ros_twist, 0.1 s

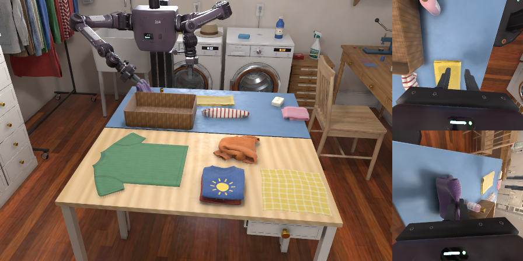R 448 -30 82, 1 76 -66, 0 66 76, 9. L 457 282 147, 0 0 -100, -100 -1 0, 34. Base. Camera 2287 490 870, -85 -8 -51, -10 100 0

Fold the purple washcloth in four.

right_twist: {linear: {x: 0.001, y: -0.057, z: -0.064}, angular: {x: 0.27, y: 0.01, z: -0.01}}
right_gripper: {position: 0.006}
left_twist: {linear: {x: 0.000, y: 0.000, z: 0.000}, angular: {x: 0.00, y: 0.00, z: 0.00}}
left_gripper: {position: 0.034}
cmd_vel: {linear: {x: 0.000, y: 0.000}, angular: {z: 0.00}}
